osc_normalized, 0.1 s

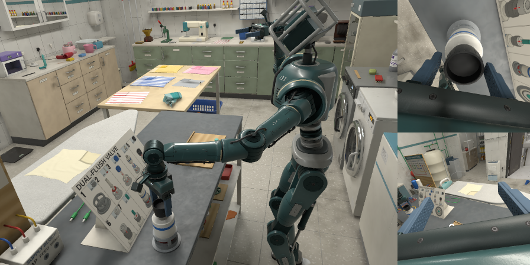R 339 -267 572, 84 55 -7, 55 -84 3, 110. L 478 622 166, 0 0 -100, 82 -57 0, 72. Base. Camera 125 1288 817, 26 -85 -46, -96 -27 -6

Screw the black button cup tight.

[0.000, 0.000, 0.000, 0.000, 0.000, 0.000, -1.00, 0.000, 0.000, 0.000, -0.001, -0.001, 0.325, -0.31, 0.000, 0.000, 0.000]
